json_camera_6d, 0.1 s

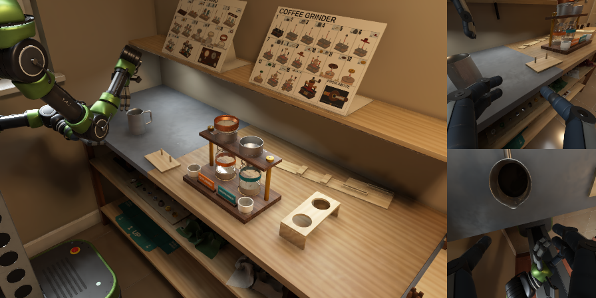R -464 -205 1552, -21 90 37, 55 42 -72, 100, tips 0 -59 145, 12 58 147, -12 58 147. L -506 -54 1464, 95 16 28, 11 65 -75, 62, tips 0 40 146, 12 -39 146, -12 -39 146. Base. Camera 1623, 0 -85 -52
{"right": {"position": [-0.464, -0.205, 1.552], "rotation": [0.809, -0.059, 0.585, 0.550, 0.424, -0.719], "gripper": 0.100, "thumb": [0.000, -0.059, 0.145], "index": [0.012, 0.058, 0.147], "middle": [-0.012, 0.058, 0.147]}, "left": {"position": [-0.506, -0.054, 1.464], "rotation": [0.302, -0.740, -0.601, 0.110, 0.653, -0.749], "gripper": 0.062, "thumb": [0.000, 0.040, 0.146], "index": [0.012, -0.039, 0.146], "middle": [-0.012, -0.039, 0.146]}, "base": [0.000, 0.000, 0.000]}

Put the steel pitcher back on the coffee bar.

{"done": true}
